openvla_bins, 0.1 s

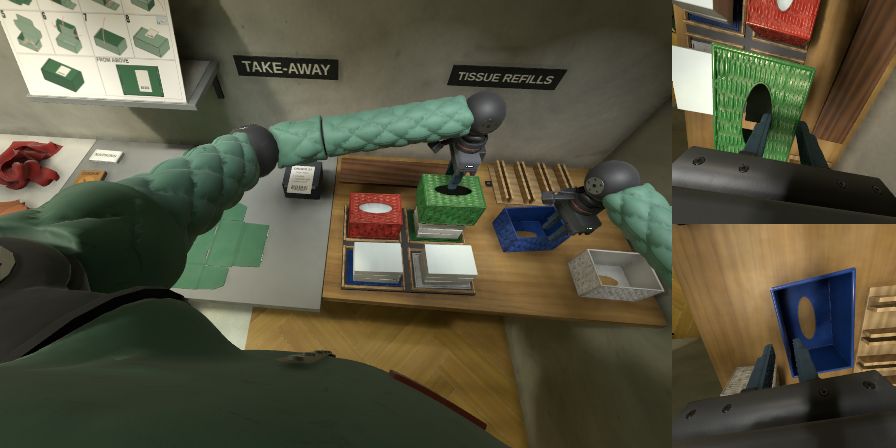R 585 19 814, 1 52 85, -5 -85 52, 26. L 312 -123 808, 1 53 85, 7 -84 53, 36. Base. Camera 825, -1 -53 -85

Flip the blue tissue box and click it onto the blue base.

129 132 136 128 129 129 61 128 132 135 128 127 127 46 128 128 128
